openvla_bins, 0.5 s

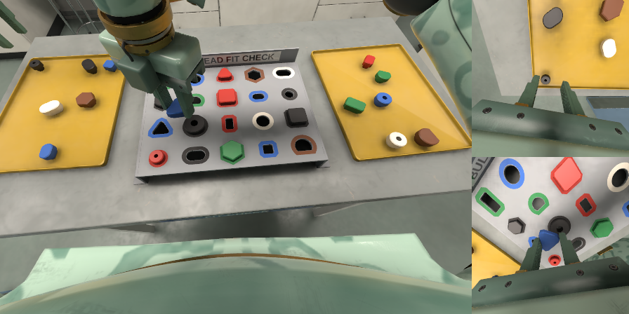R -101 -89 321, 0 41 91, 92 36 -16, 33. L -483 -263 397, 0 41 91, -13 90 -41, 40. Base. Head -2 66. Camera 357, 0 -41 -91

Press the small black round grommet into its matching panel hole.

96 145 137 127 129 132 53 106 135 160 127 131 133 92 128 128 128 128 128
